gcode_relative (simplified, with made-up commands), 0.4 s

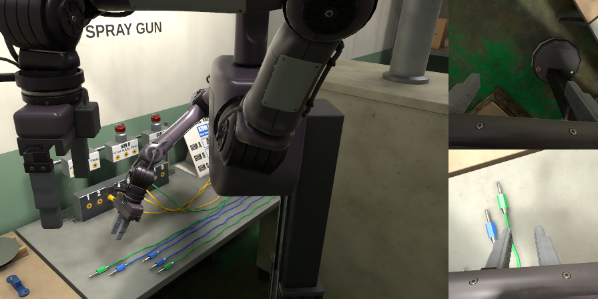R 431 -221 97, 42 27 -87, 55 -83 1, 28. L 331 390 605, 0 0 -100, 0 -100 0, 110. Base. Camera 170 815 846, -8 -91 -40, -100 7 3

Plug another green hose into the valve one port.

T1 G91 G1 X17.7 Y48.1 Z-32.6 A0.2 B-0.1 C8.3 S28.3
T2 G91 G1 X0.3 Y0.8 Z-0.3
